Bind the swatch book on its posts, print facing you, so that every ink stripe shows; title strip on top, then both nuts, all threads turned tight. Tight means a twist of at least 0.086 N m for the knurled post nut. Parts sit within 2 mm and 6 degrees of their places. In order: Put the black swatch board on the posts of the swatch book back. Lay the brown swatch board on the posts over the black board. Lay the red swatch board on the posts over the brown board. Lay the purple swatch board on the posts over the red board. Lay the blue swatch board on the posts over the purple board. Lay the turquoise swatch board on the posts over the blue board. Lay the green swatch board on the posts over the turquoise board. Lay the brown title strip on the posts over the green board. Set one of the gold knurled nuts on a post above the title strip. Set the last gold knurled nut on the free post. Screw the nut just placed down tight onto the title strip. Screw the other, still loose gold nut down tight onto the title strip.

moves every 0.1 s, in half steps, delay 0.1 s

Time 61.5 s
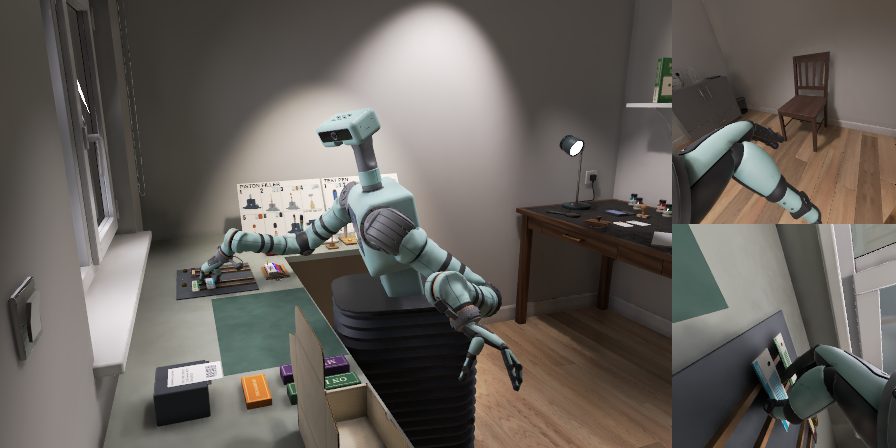C514 R385655677487590542404500471014t513521604i513558605m505537558e469631710 L573632466483582446406502534080t513510603i518411604m503410605e596627555

R514444510m500500497
R540446528
R568456547
R581474559m500500498
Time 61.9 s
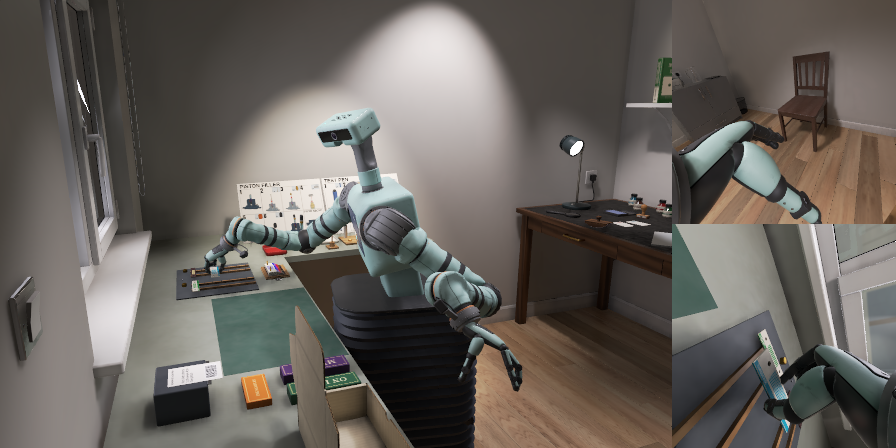C514 R391645681487590541405500470014t513521604i512558605m505537555e471630713 L573632466483582446406502534080t513510603i518411604m503410605e596627555

R588490563e570502568
R590498563
R588500563m500501499
R588498563
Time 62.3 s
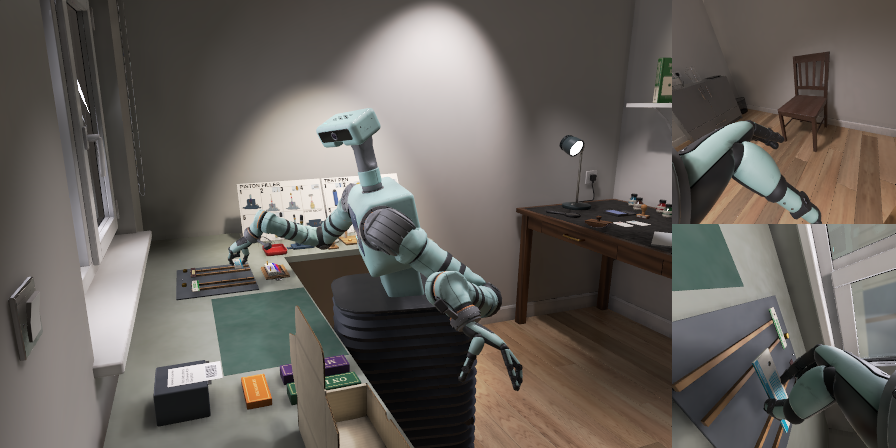C514 R410643695486590541405499470014t513521604i512558605m505537554e486630728 L573632466483582446406502534080t513510603i518411604m503410605e596627555

R588498563
R583500557
R573502550
R555512539
